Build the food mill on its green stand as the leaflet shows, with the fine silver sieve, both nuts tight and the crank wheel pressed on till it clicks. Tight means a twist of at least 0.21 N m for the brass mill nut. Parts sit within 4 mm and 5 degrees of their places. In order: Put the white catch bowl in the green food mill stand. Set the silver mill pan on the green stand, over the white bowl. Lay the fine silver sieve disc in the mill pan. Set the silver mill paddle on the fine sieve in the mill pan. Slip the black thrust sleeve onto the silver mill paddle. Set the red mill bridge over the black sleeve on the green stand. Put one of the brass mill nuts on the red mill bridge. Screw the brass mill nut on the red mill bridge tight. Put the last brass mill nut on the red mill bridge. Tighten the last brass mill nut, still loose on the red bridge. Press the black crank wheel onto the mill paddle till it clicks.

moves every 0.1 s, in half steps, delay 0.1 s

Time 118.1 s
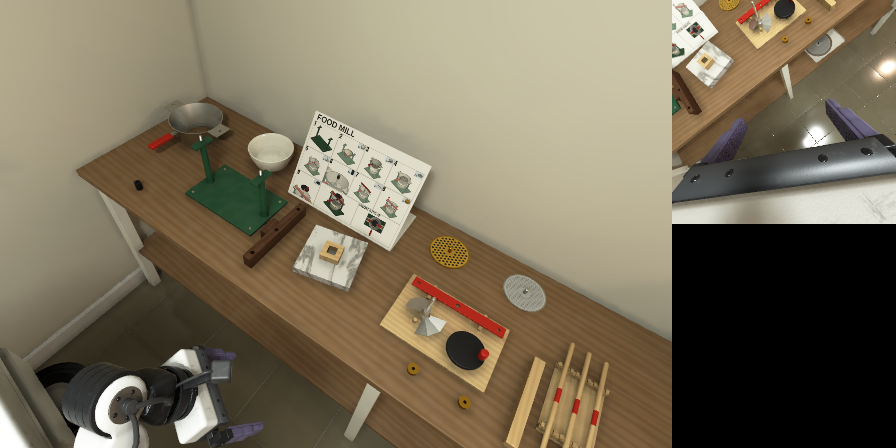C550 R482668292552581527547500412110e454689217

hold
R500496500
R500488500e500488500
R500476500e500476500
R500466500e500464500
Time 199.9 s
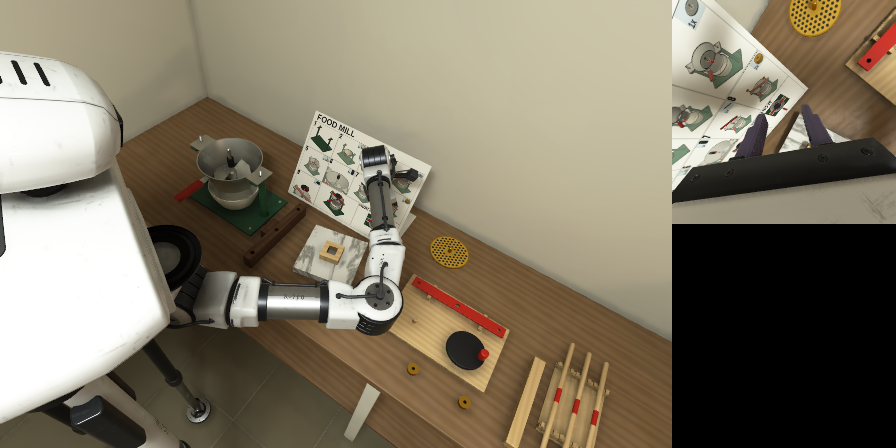C550 R561708430529593522527514405048e536662329

R565536429497536516500e497516470
R563536429497534516500e497512472
R562536431497534514500e498510480
R562538431495534514500e496514480
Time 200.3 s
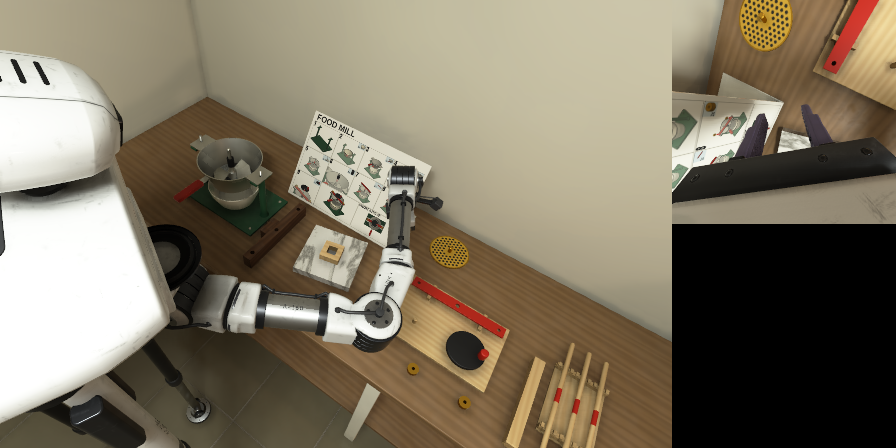C550 R575717414521597512498513401048e535667321

R562538431495534514500e497514488
R562536431497534516500e497514490
R560536431497536516500
R560536431497536514500
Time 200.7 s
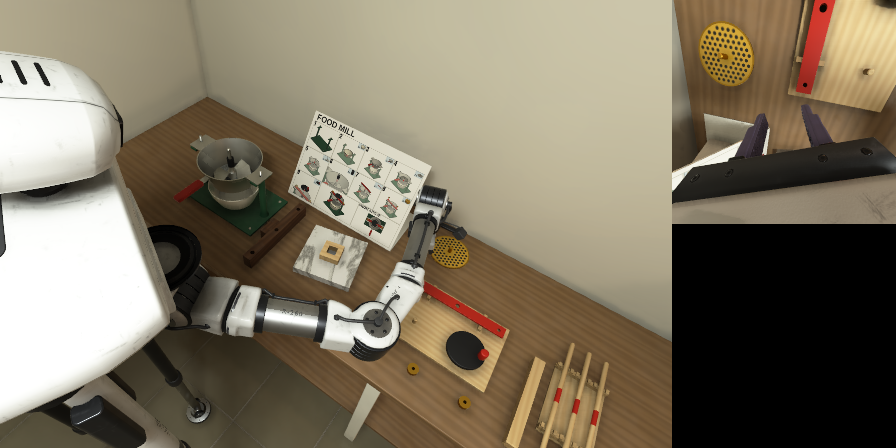C550 R587724402514599506476509403048e535669319

R560536433497534514500
R560536435497532514500
R556534439497532514500
R547528450497526510500e502500522
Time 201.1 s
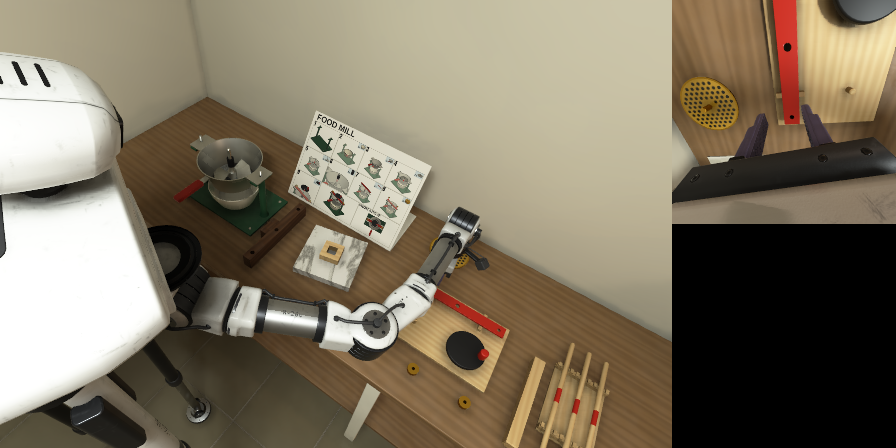C550 R599731388504600501452503412048e535672321

R533520463497518506500
R518508482498510502500
hold
R500500500500500500500
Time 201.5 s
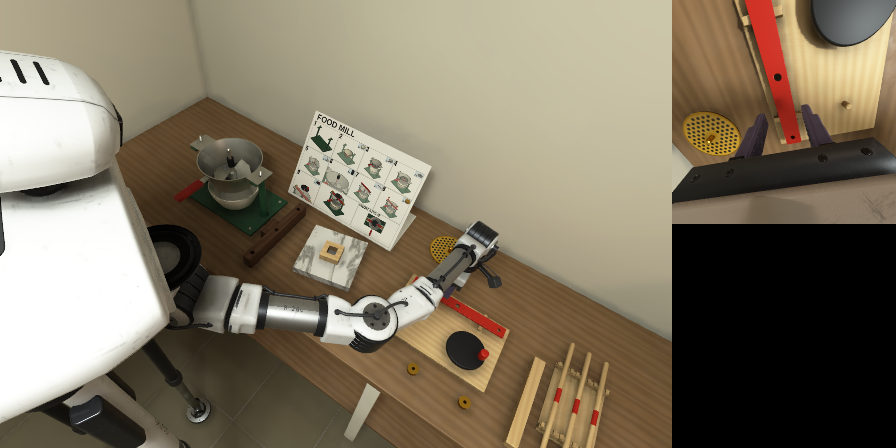C550 R605735382500600500442500418048e535672325

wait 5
R500500502
hold
hold
hold
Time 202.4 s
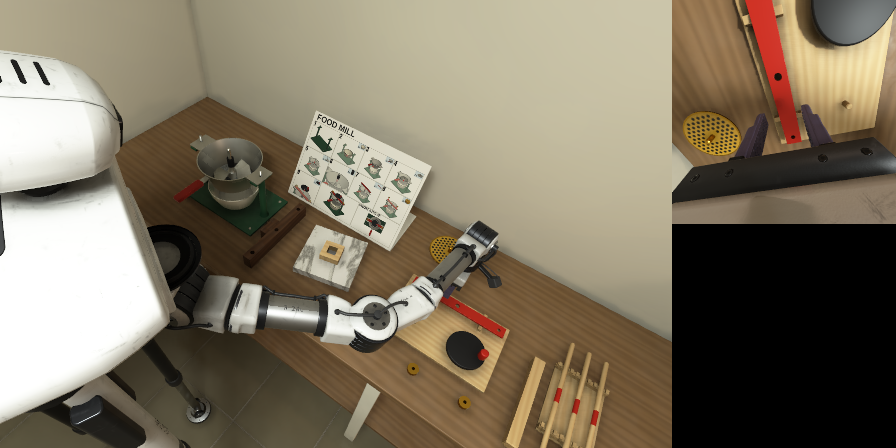C550 R605735382500600500442500418048e535672325

R500516500
R500534500
R500544500
R500540500
R500538500
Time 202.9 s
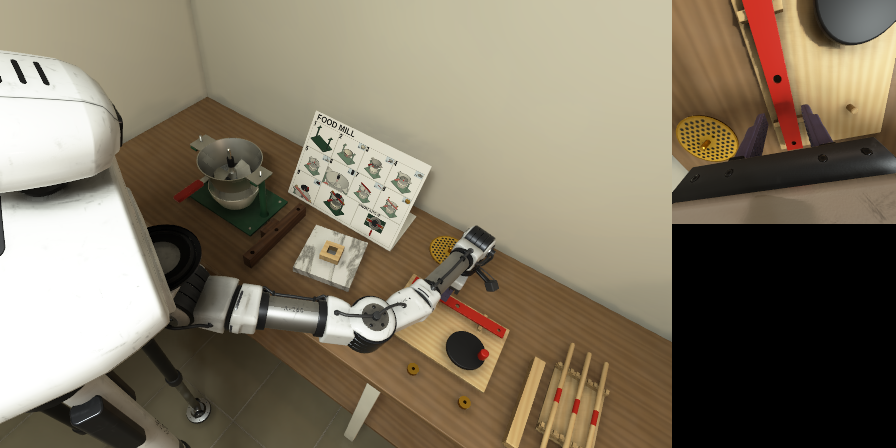C550 R605741382500600500442500418048e534676326

R500534498
R502532500
R500528500
R500518500
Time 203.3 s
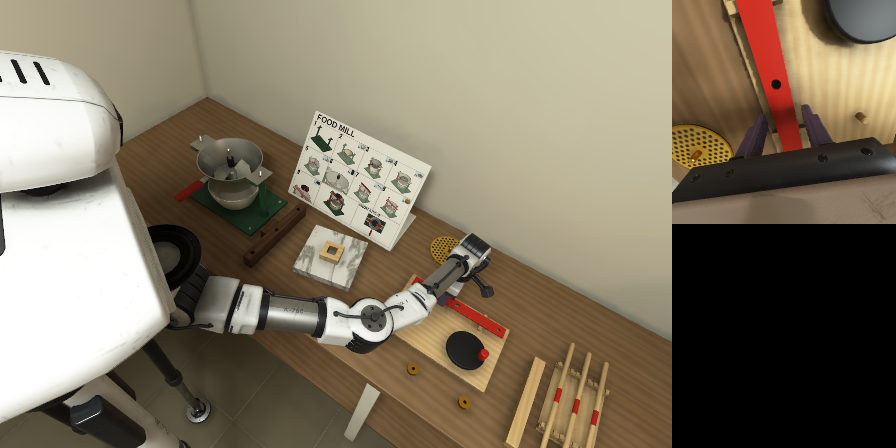C550 R605748381500600500442500418048e534679327

hold
hold
R500498500500500500460
R500500500500500500460
R500500500500500500460
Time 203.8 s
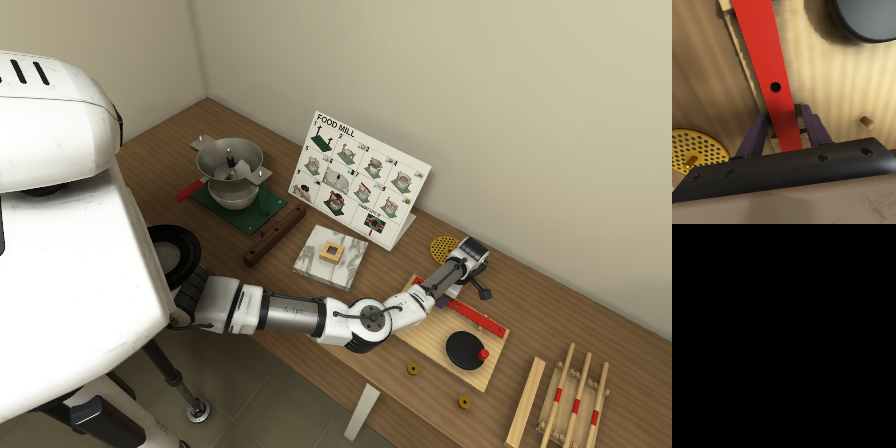C550 R605750381500600500442500418048e534680327

hold
R500500500500500500460
hold
hold
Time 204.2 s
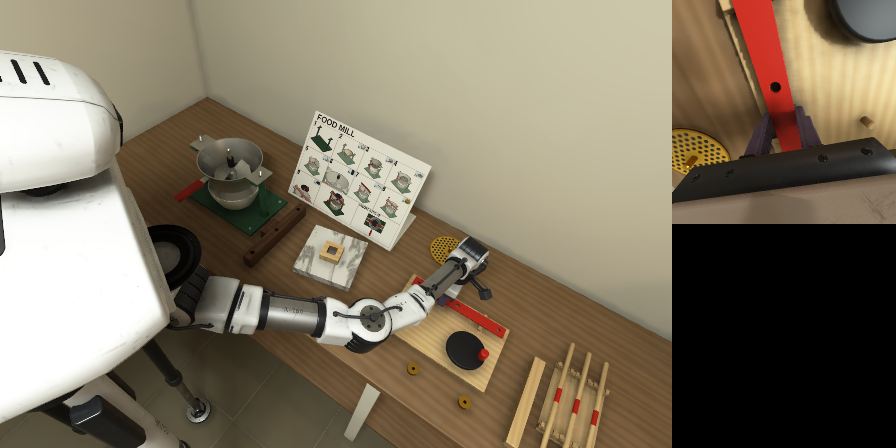C550 R605750381500600500442500418031e534680327

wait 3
R500476500
R496452504e505470486
R483436513e506468480
R463436527e504474480
R442448547e502484482
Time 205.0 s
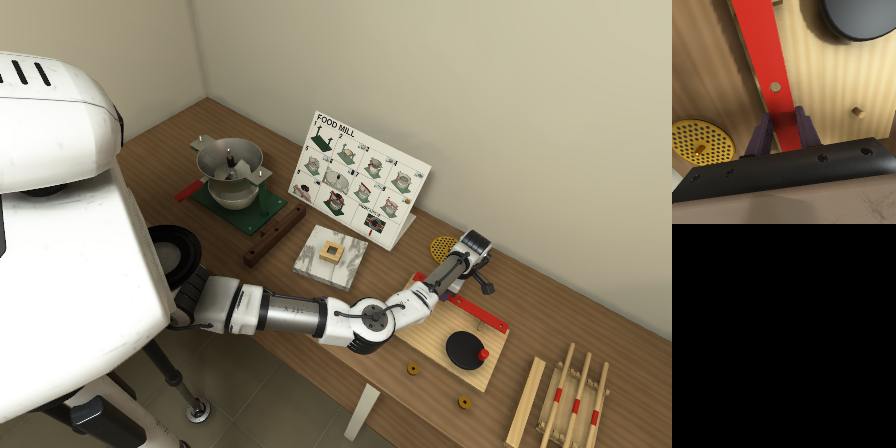C550 R602741383500600500442500418031e535675324

R424462559e501490488
R414470565e501496494
R414470567e502496504
R414472569e501498510
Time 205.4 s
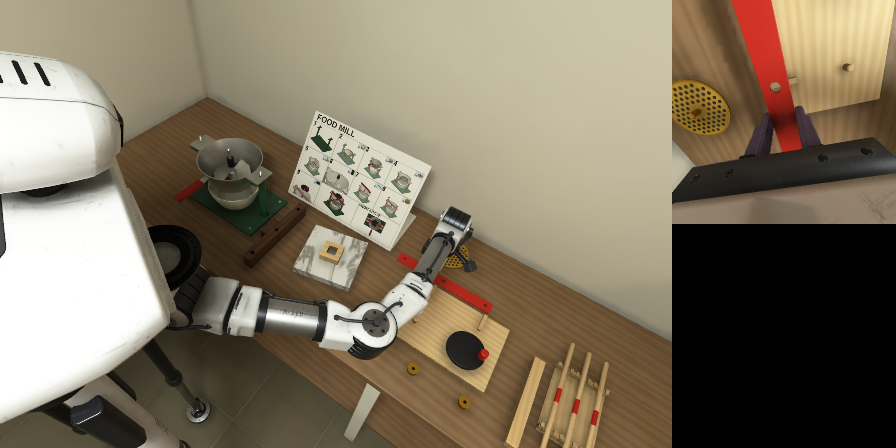C550 R589733393500600500442500418031e535673322

R414472569e502496518
R414472569e504490524
R414470567
R414472567
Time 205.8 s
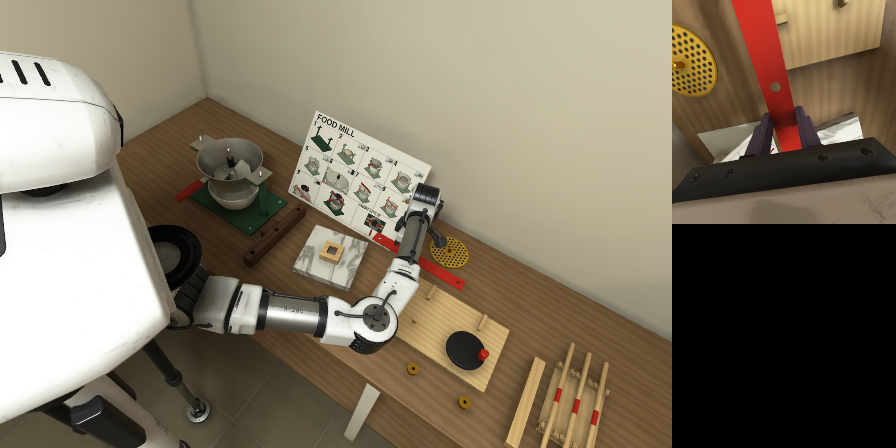C550 R569727409500600500442500418031e535672327

R414470567
R414470567
R414470567500498500500e501486554
R414472567e499484556
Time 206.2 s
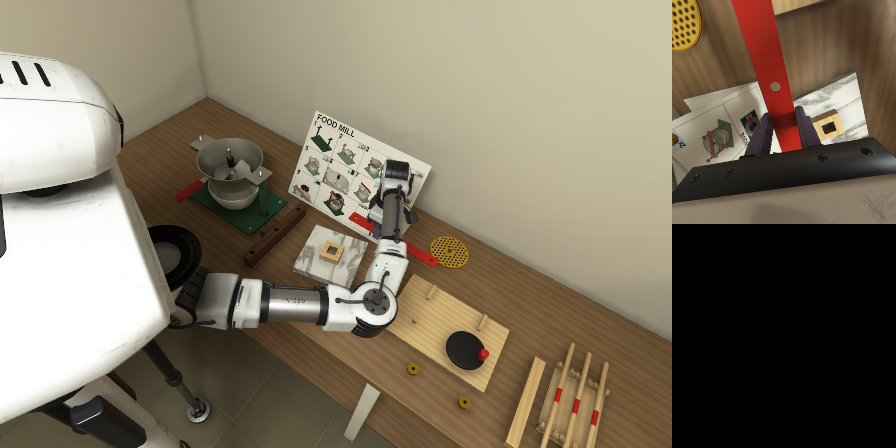C550 R551721422500600500442500418031e535671336

R414472567e497486560
R414472567e494484566
R414470567
R416470567
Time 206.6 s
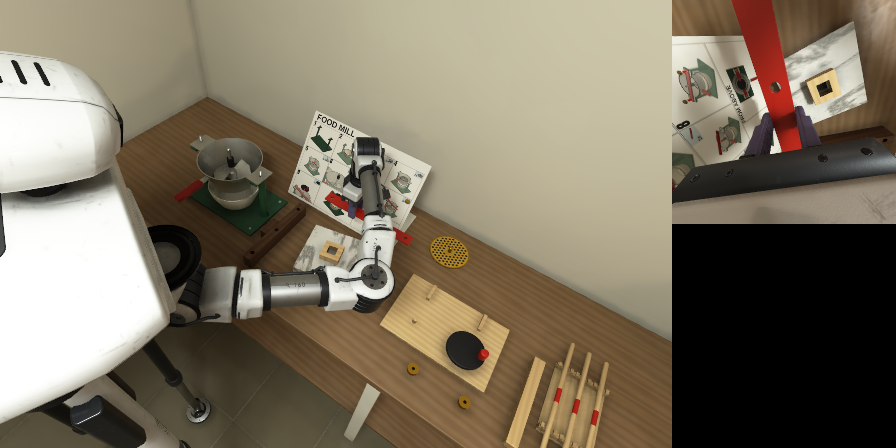C550 R536716434500600500443500418031e535668345

R416470567
R414472567
R414470567e475480578
R412472564e471478578
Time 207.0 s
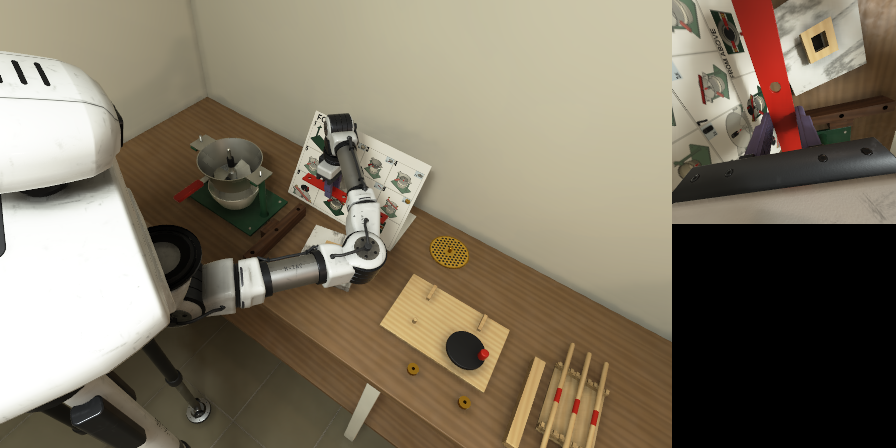C550 R518710448500600500443500418031e531666360

R412472564e467474575
R410474564
R412474562
R410474560
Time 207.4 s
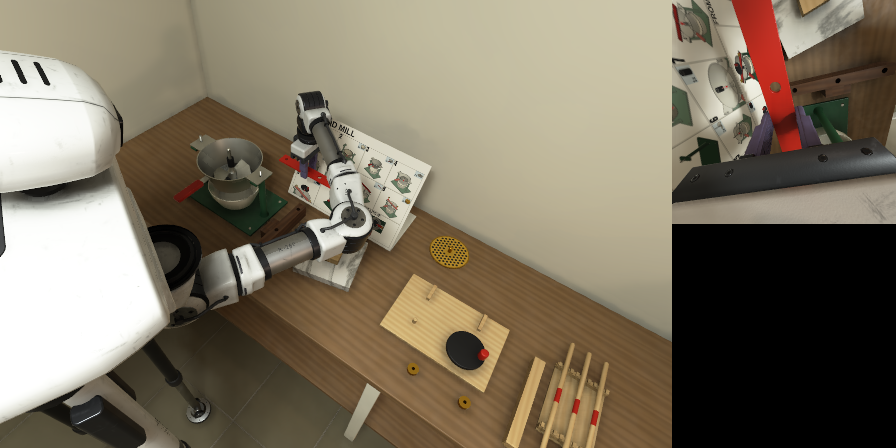C550 R498704463500600499443500418031e522661380

R408474560
R404476558e441480573
R405480556e440480565
R403480552e436480563
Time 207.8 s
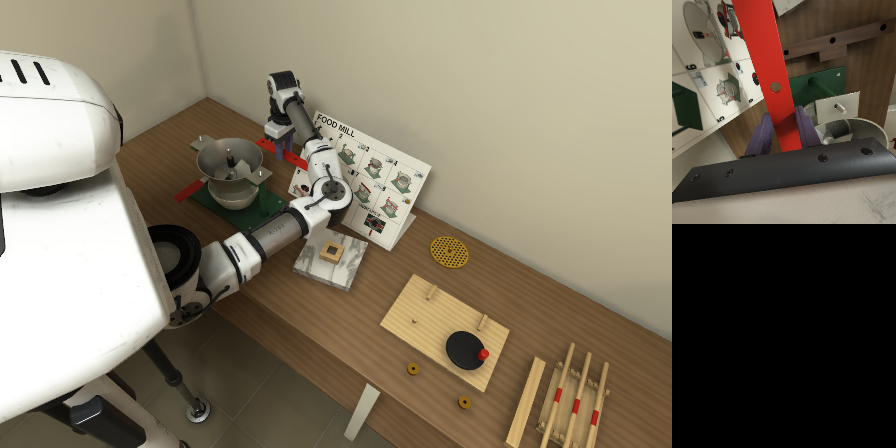C550 R479699475500600499443500418031e510657395

R399484547e432482560
R398482543
R394490537
R395496527
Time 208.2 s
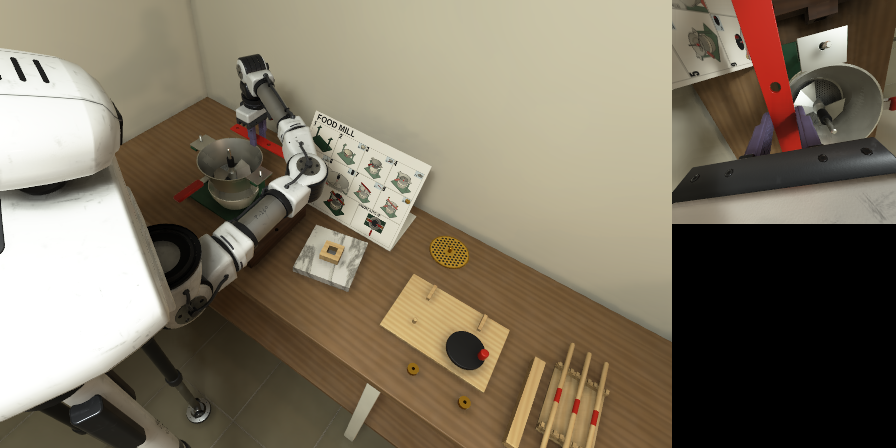C550 R461696484500600500443500418031e499654404

R398502517
R417506505
R440508497
R470504495e487498507
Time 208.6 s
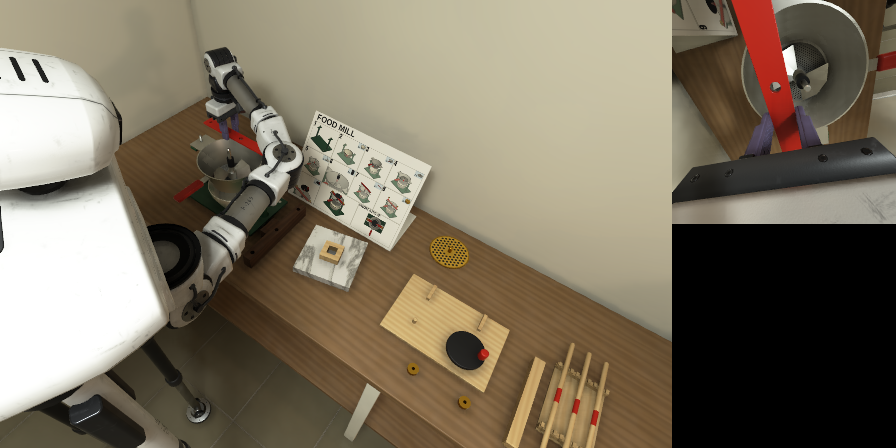C550 R440696487500600500443500418031e486654412

Re496494502
hold
hold
R491502489
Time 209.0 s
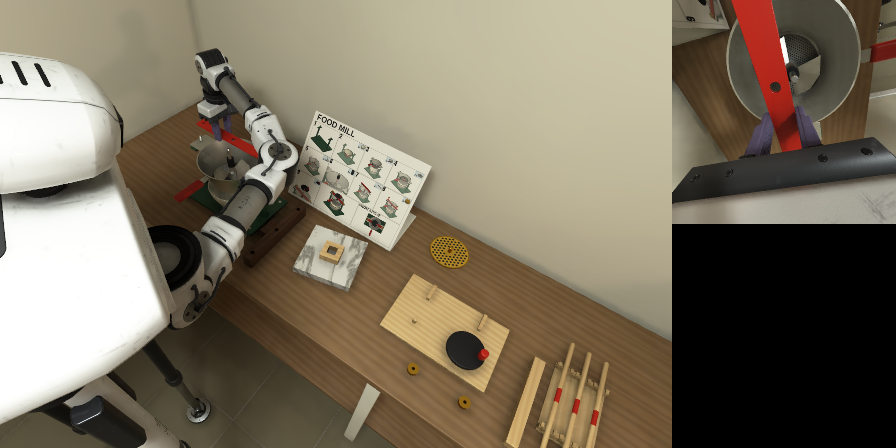C550 R436696487500600500443500418031e485654413

R482506478
R480510476
R486512481
R493510489
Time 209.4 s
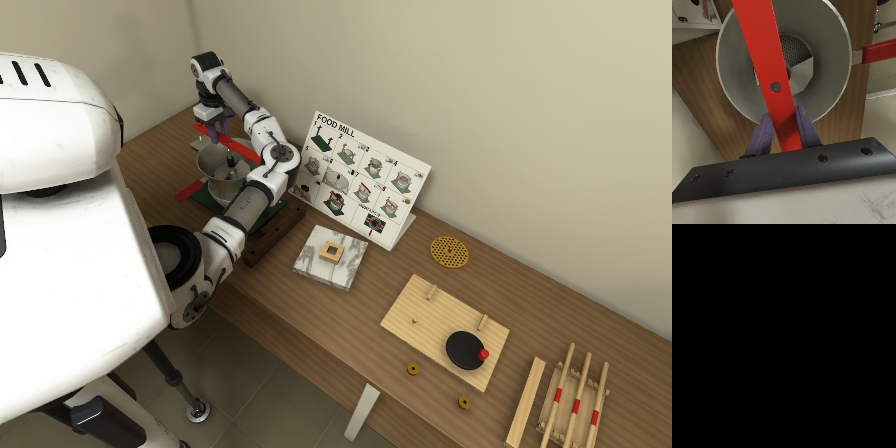C550 R434698484500600500443500418031e486655412

hold
R500500500
hold
R500500500500502500500
R500504500
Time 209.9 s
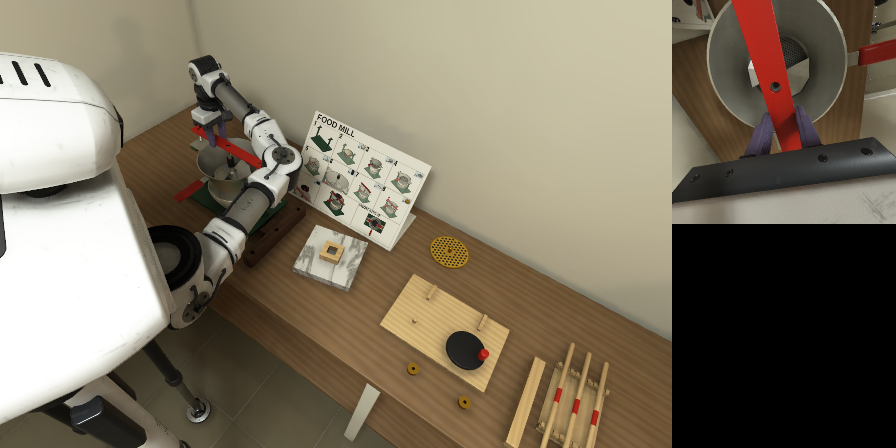C550 R433699482500600500443500418031e487657412

R500508500
R500510500
R500510500
R502510498
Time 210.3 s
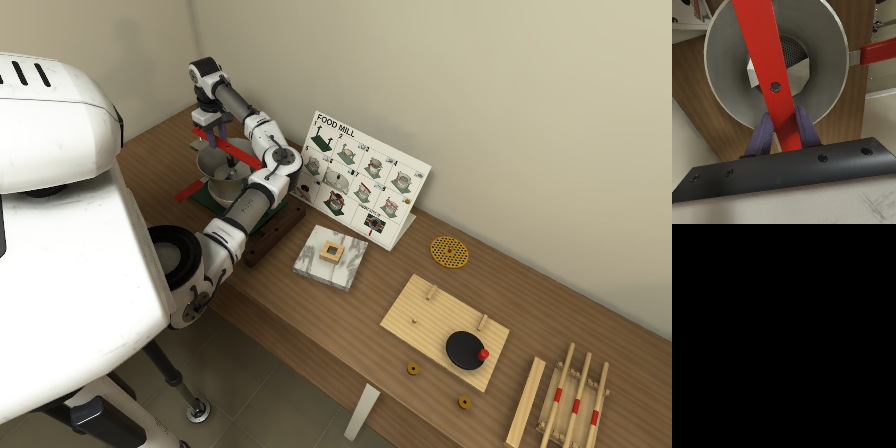C550 R433701482500600500442500418031e487658412

R502512496
R502512496
R500510498
R500510500
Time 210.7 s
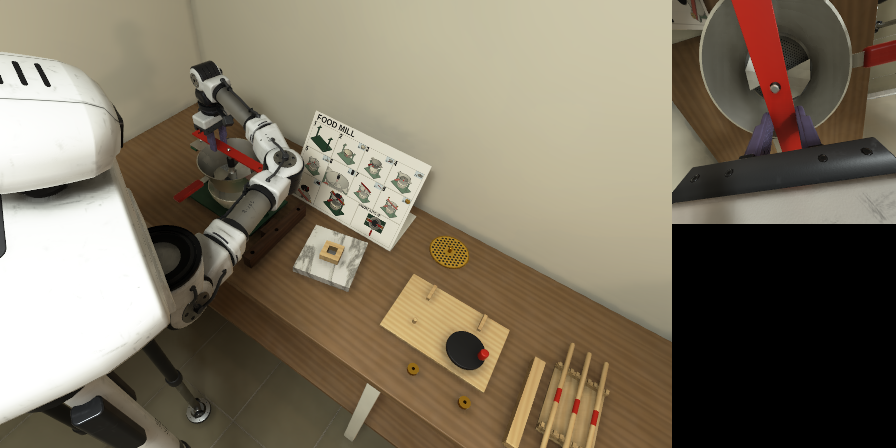C550 R433703482500600500442500418031e488659412

R500510500
R500512500
R500510500
R500510500e502500498
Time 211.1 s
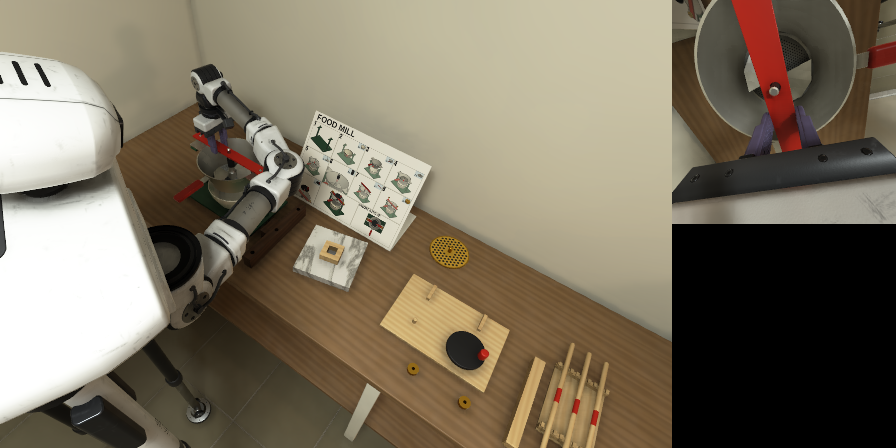C550 R433705482500600500442500418031e488660412

R500510500e502500498
R500512500e500504500
R500512498e502504498
R500510500
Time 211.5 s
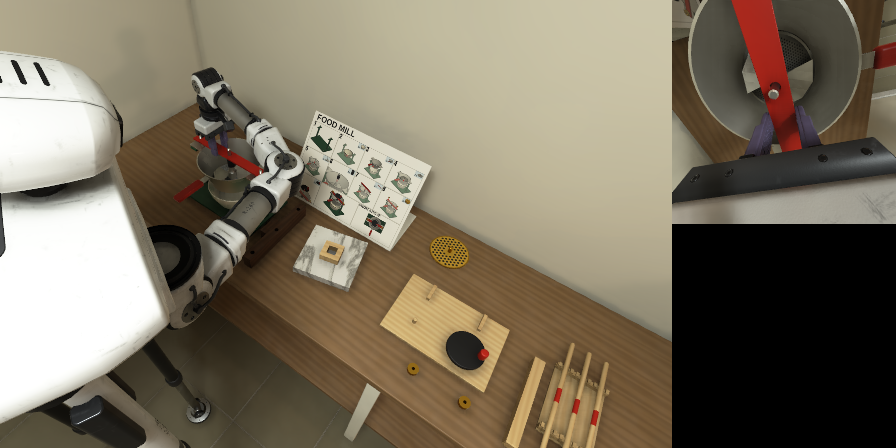C550 R433708482500600500442500418031e488661411

R500508500
hold
hold
R500502500500500500517
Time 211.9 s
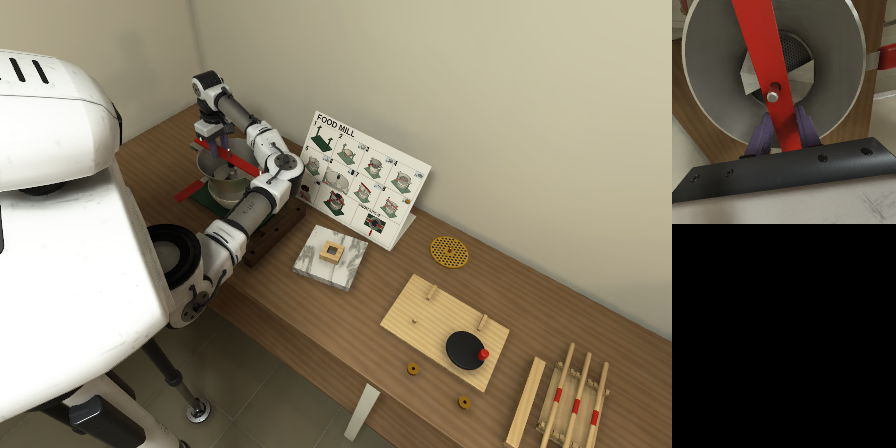C550 R433709482500600500442500418031e488661411

hold
hold
hold
hold
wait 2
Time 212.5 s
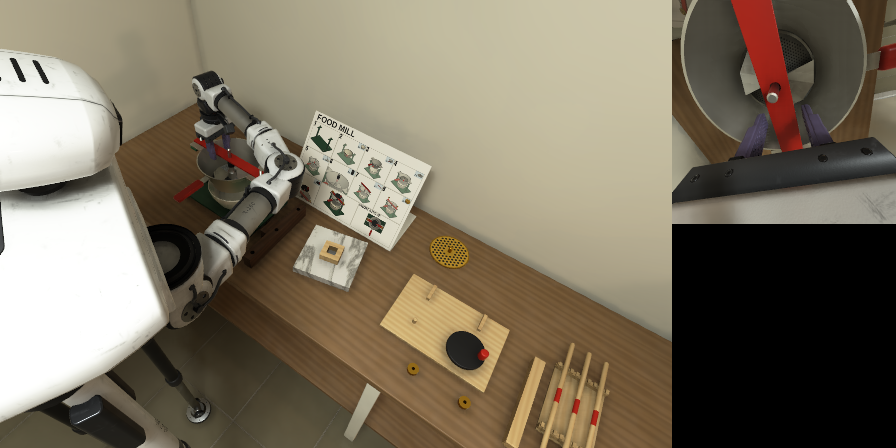C550 R433710482500600500442500418048e488662411

hold
R500474500
R502448498502500500500
R515422489510500499503
R528414476518500498500e551456466
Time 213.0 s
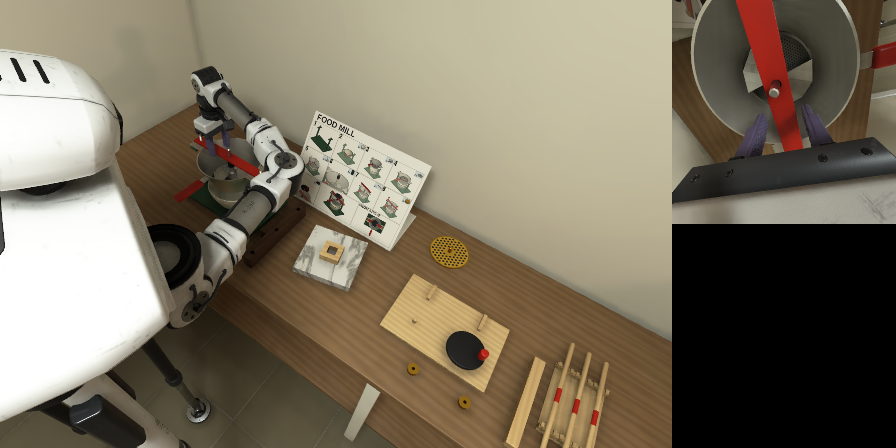C550 R433703482500600501442501418048e490658411

R545414464528500497500e577460447
R556420453535500495500e588468432
R563424449539500495494
R565430446537500495500
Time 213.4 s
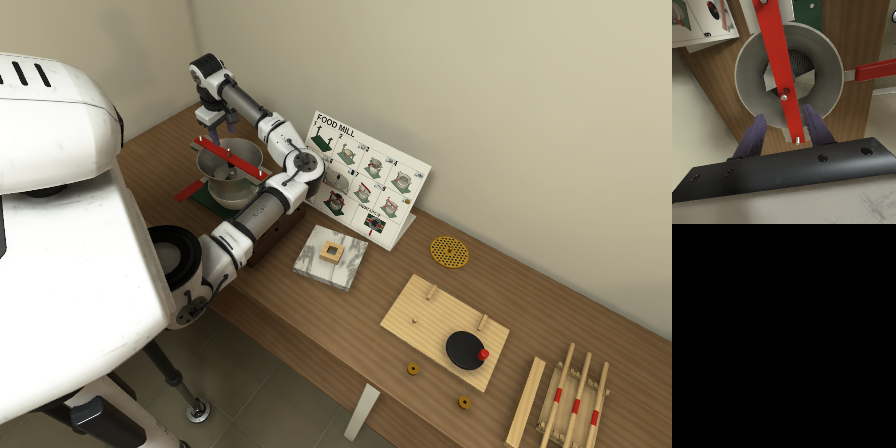C550 R443685474503597523443520421051e506651398

R570436440531500495500
R574446434523500492505
R577458429515502489500e560486413
R581466425509502489500e554488410
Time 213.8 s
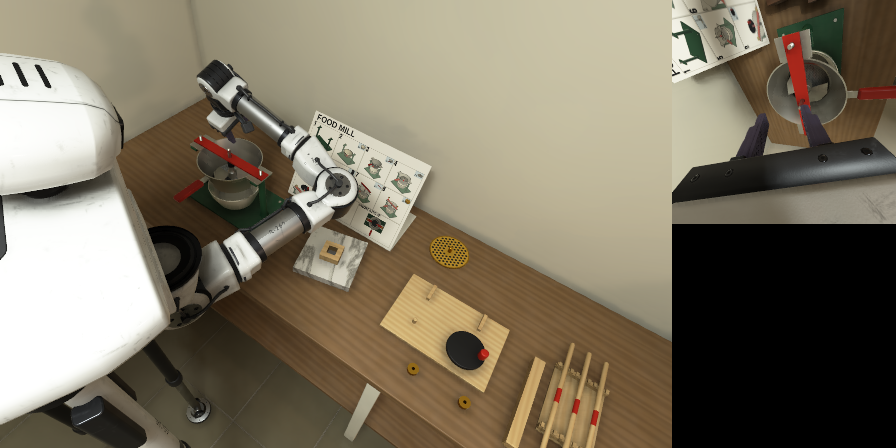C550 R455674463506591541444537426045e518649385

R583472423505502488500e551494406
R585480421501502488500e542500407
R584484419499502488500e538482393
R586486419497502490500e531468380
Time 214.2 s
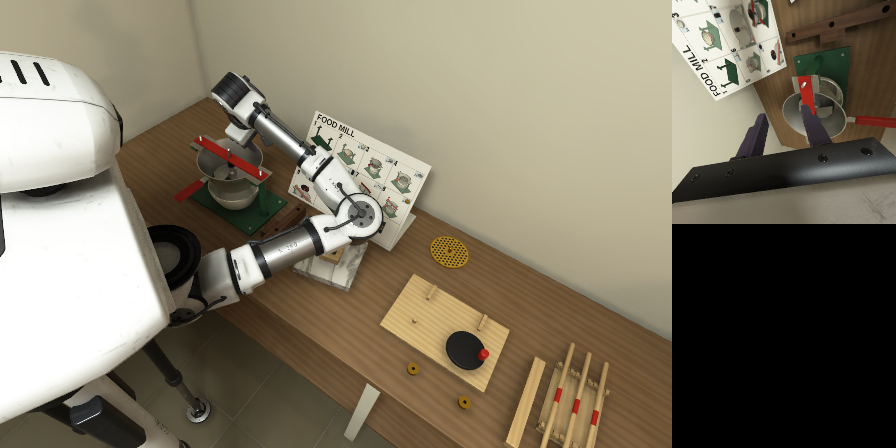C550 R472668447514587546446546429046e529648366

R586490417495502490500e523478384
R586492415493504487500e518496389
R586496415491504487500e507482382
R586496417491504487500e499480379
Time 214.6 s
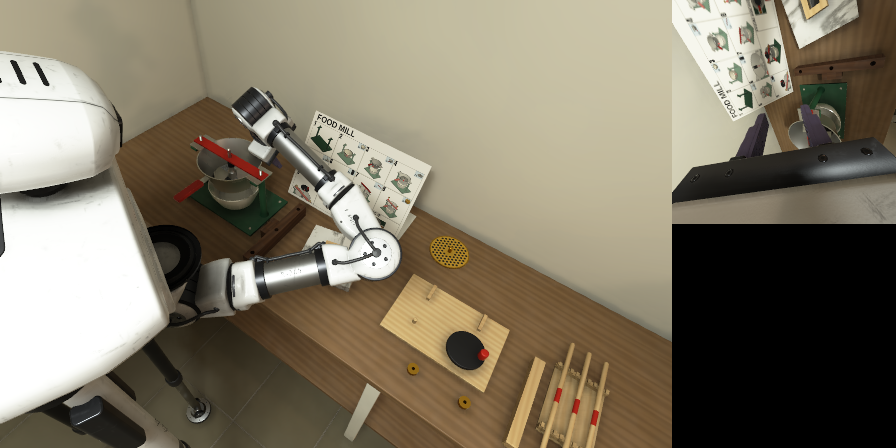C550 R490665430522587544449549429046e534644342

R584496415489504487500e496496387
R584498415489504487500e489506399
R586502417489504489500e478492386
R584506417489504489500e472494387
